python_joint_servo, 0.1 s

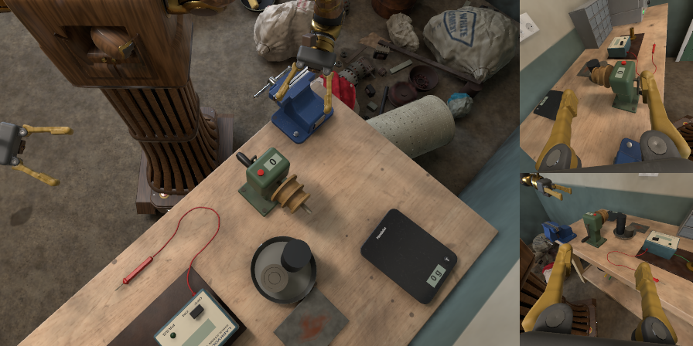R joints 135 41 25 124 59 -32 49, 408 -67 291, 13 94 -30, 93 -22 -28, 100. L joints 153 33 -79 135 84 -93 4, 262 470 281, 90 -27 -33, -30 -95 -2, 100. Torso joints 480. Camera 721 367 1057, -34 0 -94, -1 100 0
right.servo_j([2.348, 0.717, 0.431, 2.171, 1.031, -0.554, 0.863])
right.gripper.move(0.100)
left.servo_j([2.676, 0.575, -1.378, 2.352, 1.462, -1.621, 0.072])
left.gripper.move(0.100)
torso.move(0.480)

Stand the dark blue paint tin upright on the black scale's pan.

right.servo_j([2.351, 0.717, 0.428, 2.170, 1.028, -0.559, 0.867])
left.servo_j([2.647, 0.463, -1.175, 2.375, 1.700, -1.495, 0.190])
